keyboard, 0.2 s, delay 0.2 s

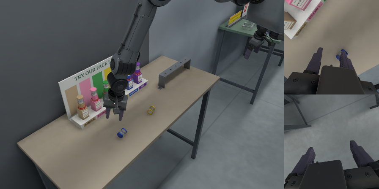R 696 678 1322, -2 98 20, 79 -11 61, 94. L -127 697 759, -15 98 12, 98 16 -8, 47. Base. Camera 1611, 0 60 80, 100 0 0

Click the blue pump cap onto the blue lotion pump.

L> d10 f14 s16 i1 e8 l3
